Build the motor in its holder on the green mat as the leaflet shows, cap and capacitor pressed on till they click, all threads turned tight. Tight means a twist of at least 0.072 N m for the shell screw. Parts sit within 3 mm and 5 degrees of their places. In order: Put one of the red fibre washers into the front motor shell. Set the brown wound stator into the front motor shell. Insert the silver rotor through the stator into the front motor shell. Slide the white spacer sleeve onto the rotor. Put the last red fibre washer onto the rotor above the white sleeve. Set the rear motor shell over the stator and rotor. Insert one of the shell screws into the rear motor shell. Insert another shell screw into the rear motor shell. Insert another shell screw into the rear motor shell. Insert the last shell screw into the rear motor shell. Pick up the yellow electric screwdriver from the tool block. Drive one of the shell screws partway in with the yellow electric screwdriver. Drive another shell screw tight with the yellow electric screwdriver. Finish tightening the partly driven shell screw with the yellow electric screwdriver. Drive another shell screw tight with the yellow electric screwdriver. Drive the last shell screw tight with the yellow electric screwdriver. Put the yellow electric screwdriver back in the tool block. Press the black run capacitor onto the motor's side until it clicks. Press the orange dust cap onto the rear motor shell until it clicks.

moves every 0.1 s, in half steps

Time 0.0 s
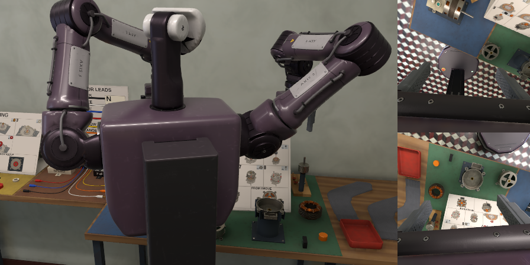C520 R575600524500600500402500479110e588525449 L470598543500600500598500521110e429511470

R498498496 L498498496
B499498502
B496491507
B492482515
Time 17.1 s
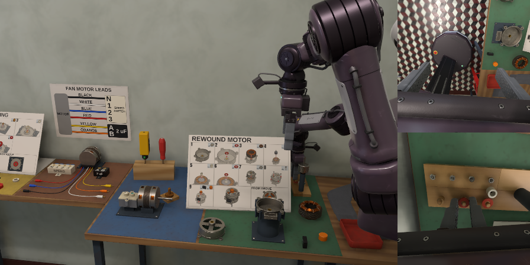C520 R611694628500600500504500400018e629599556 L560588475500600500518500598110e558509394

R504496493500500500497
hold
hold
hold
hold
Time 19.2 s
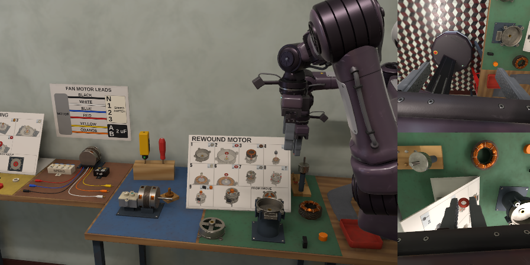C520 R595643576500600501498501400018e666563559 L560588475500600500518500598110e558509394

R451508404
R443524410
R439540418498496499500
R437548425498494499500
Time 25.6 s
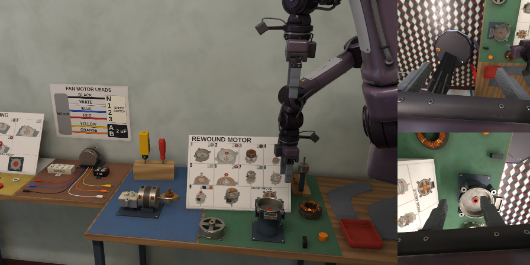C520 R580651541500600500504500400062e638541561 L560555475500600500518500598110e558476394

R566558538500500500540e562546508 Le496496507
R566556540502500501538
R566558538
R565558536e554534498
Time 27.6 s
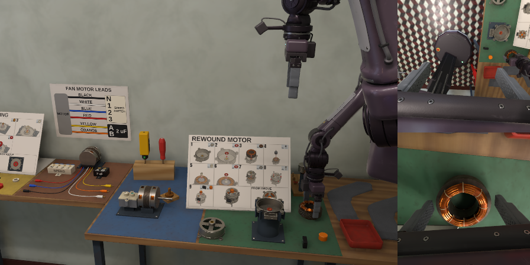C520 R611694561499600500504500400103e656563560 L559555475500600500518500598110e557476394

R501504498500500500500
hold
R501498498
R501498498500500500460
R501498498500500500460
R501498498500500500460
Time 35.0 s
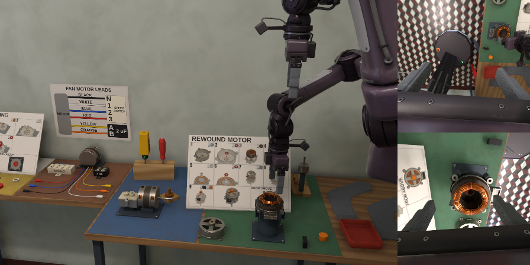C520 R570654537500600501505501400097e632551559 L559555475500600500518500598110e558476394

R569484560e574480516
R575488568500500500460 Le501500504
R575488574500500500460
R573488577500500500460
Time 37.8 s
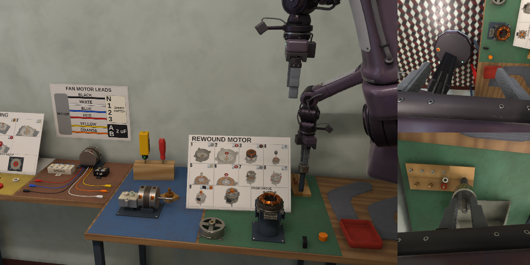C520 R613664604500600500505500400020e659552561 L560555475500600500518500598110e558476394

hold
R501496498500500500480
hold
hold
R501498496
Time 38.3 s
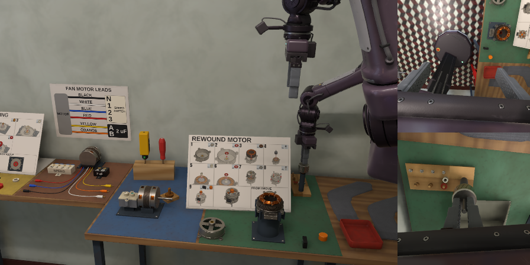C520 R613664604500600499505499400008e658552561 L560555475500600500518500598110e558476394

hold
hold
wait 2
R501476496
R501448496
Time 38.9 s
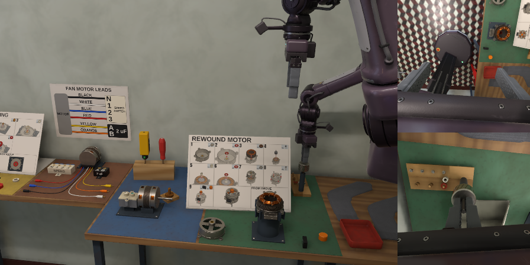C520 R613661603500600500505500400007e659551561 L560555475500600500518500598110e558476394

R501420498
R501400496
R501398496
R498406493e514472495
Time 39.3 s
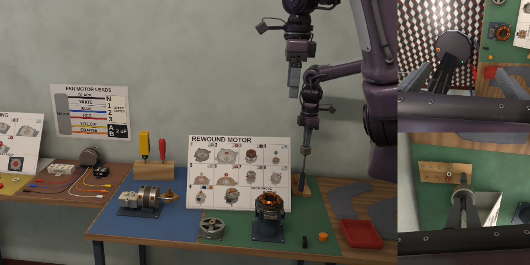C520 R613641603500600500505500400007e667545560 L560555475500600500518500598110e558476393

R486424476e509476498
R469440452
R454458432
R447470418
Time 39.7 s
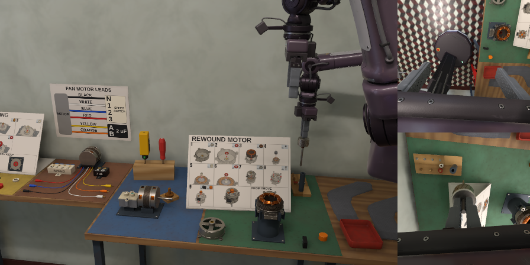C520 R605630592500600500504500400007e669542560 L560555475500600500518500598110e558476394

R443478412
R441484410e467484506
R443486410e459476506
R443486412e457480505
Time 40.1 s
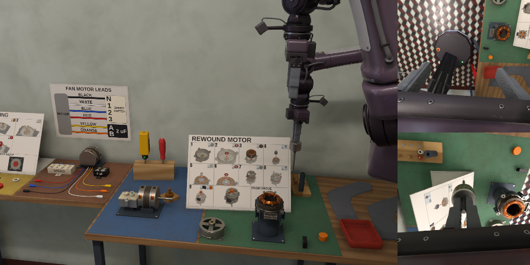C520 R592627573500600500504500400007e663539561 L560555475500600500518500598110e558476394

R445486411e445480504
R443486410e439476502
R441486412e434476499
R443488410e429474495
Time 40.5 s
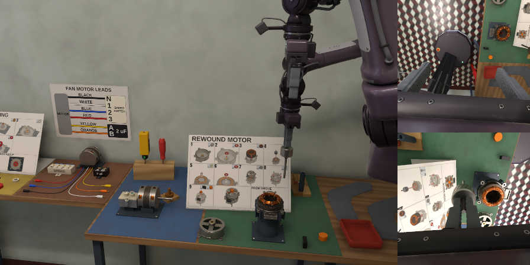C520 R579625554500600500504500400007e651534561 L560555475500600500518500598110e558476394

R443488410e425478493
R445492413e423484488
R446508415
R452524423
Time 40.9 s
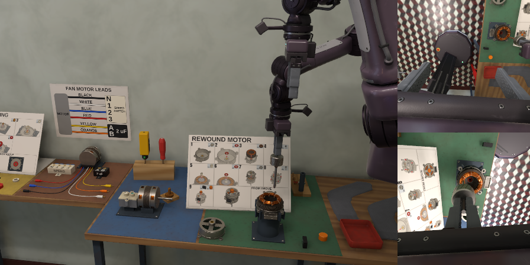C520 R567626536500600500505500400007e634531559 L560555475500600500518500598110e558476394

R471550453
R490568483
R502562499
R504544501
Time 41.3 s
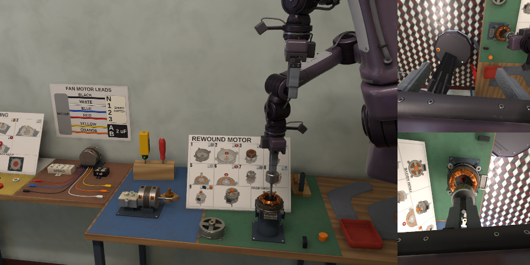C520 R564639532500600500505500400007e626537557 L559555475500600500518500598110e558476394

R504520499
R503504497
hold
hold
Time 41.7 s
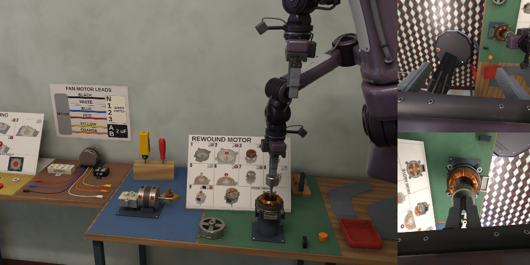C520 R564641532500600500505500400007e626539557 L560555475500600500518500598110e558476394

hold
R500502500
R502506501502500501500
R502508499
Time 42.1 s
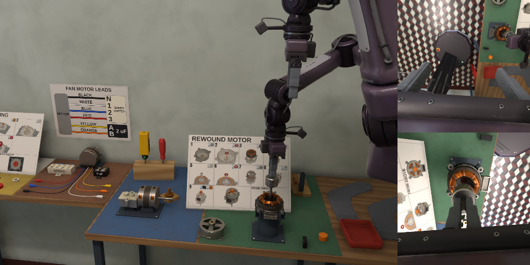C520 R564643532500600500505500400007e625539557 L560555475500600500518500598110e558476394

R501508496
R501506496
R501506496
R501508498
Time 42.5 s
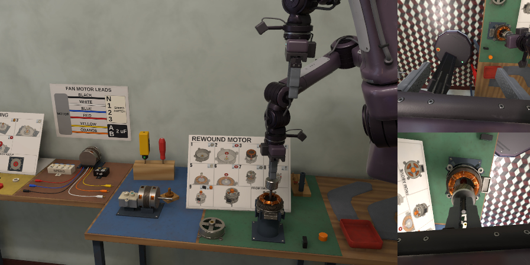C520 R564645532500600500505500400007e625541557 L560555475500600500518500598110e558476394

R501508498
hold
hold
R501500496
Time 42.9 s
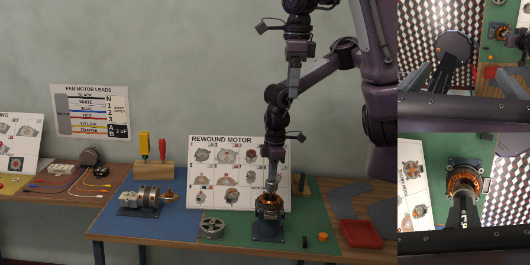C520 R564646532500600500505500400007e624542557 L560555475500600500518500598110e558476394

R501514496
R501532498
R501540498
R501544498
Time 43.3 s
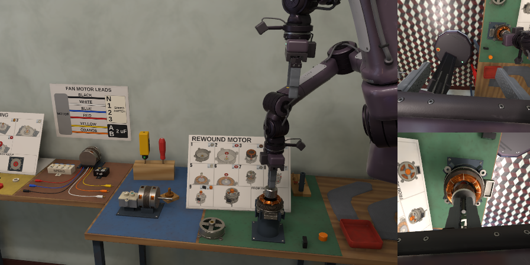C520 R564654532500600500505500400007e623545557 L560555475500600500518500598110e558476394

R501544498
R501540498
R502528499
R501516498
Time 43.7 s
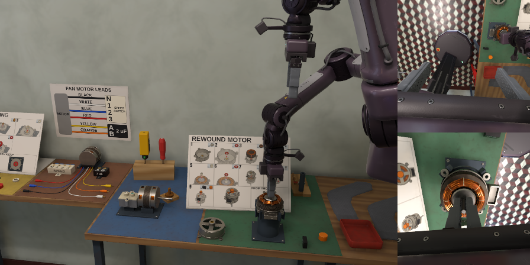C520 R564663532500600500505500400007e621551556 L559555475500600500518500598110e558476394

R501508498
R501506498
hold
R501502498500500500510
hold
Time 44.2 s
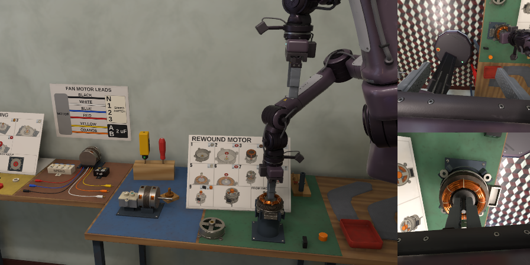C520 R564664532500600500505500400007e620552555 L560555475500600500518500598110e558476394

hold
hold
hold
R503498497
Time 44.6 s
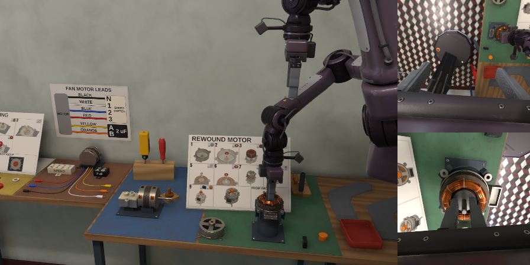C520 R564664532500600500505500400017e620552555 L559555475500600500518500598110e558476394

hold
hold
hold
hold
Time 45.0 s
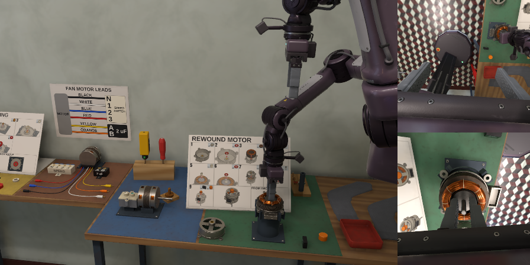C520 R564664532500600500505500400017e620552555 L560555475500600500518500598110e558476394

hold
R501474498e496482499
R502448499 Le499498504
R507430504
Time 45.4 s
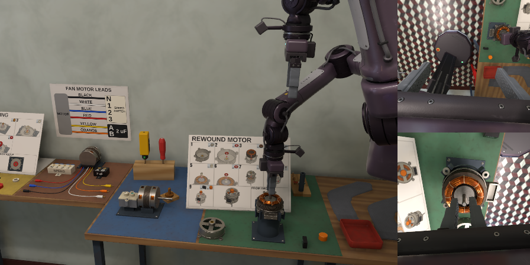C520 R565657532500600500505500400017e622548556 L559555475500600500518500598110e557475394

R519426513500502500500e532462513 Le505504503
R536438536500506500500e551460518
R557462559500508500506
R568478572500510500500
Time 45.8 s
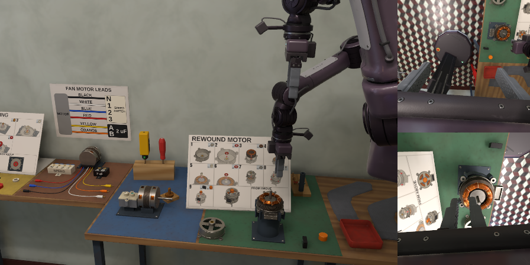C520 R574646542499600500500500400017e634541560 L560555475500600500518500598110e558475394

R573486577501510498500
R572488579501510498500
R570490579500512500500
R567490582500512500500e565498497
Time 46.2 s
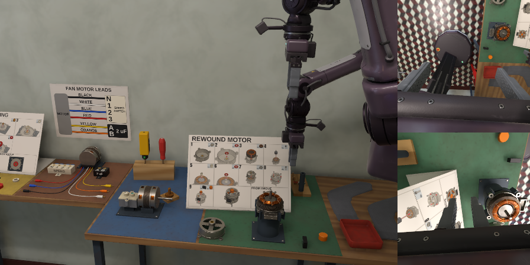C520 R590644561500600500491500400023e654541562 L560555475500600500518500598110e558475394

R562490585500512500500e557496495
R557488590502510501500e545500493
R554488593502510499500e528498495
R547490595501512498500
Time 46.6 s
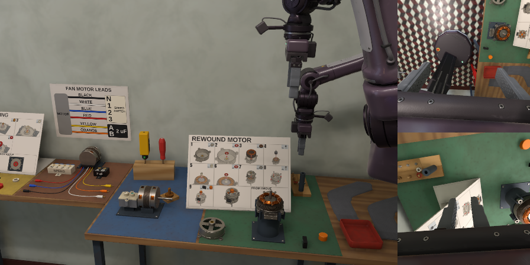C520 R602641581500600500483500401023e665540560 L560555475500600500518500598110e558476394

R543490596500512500500
R538492597502510501500
R538492597502510499500
R537498595501510498500
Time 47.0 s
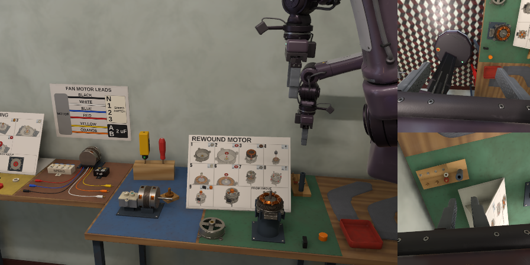C520 R611640604500600500475500403023e665541561 L560555475500600500518500598110e558476394

R532506589500510500500
R522518564502508501500
R514524535
R507514512
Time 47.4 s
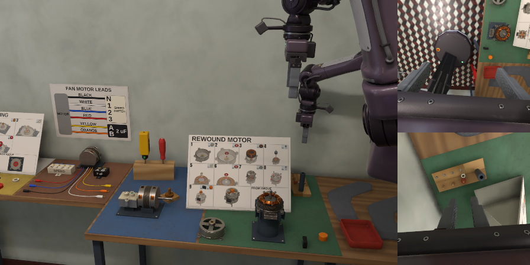C520 R615645617500600500471500404023e657543562 L559555475500600500518500598110e558476393

hold
hold
R501498496
hold
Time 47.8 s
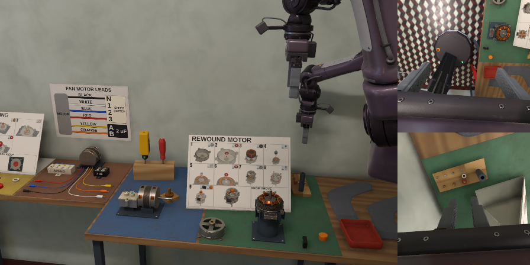C520 R615645617500600500471500404023e656544562 L560555475500600500518500598110e558476393

R501504496 L501506498
R501514496e492522500 L501518498e495518509
R501528496500502500500e494538500 L501528496e498532506
R501538496e492544500 L500538494e500540506
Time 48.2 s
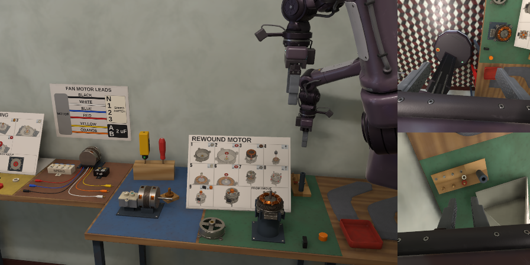C520 R615649617500600500470500405023e656548562 L560559475500600500518500598110e557479394

R499544496e489546501 L501546496e496542507
R501548496e489548501 L501550496e495544509
R501542496e492544500 L501544496e498542508
R501536496e492542500 L501538496e500540506
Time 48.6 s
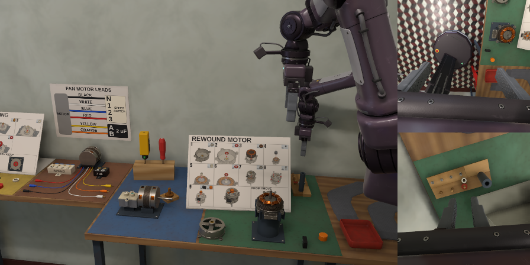C520 R615661617500600500470500405023e656558562 L560571475500600500518500598110e557489394

R501536496e492542500 L501538496e500540506
R501538496e492544500 L501538496e500540506
R501538496e492544500 L501540496e500540506
R501538496e492542500 L501540496e500540506
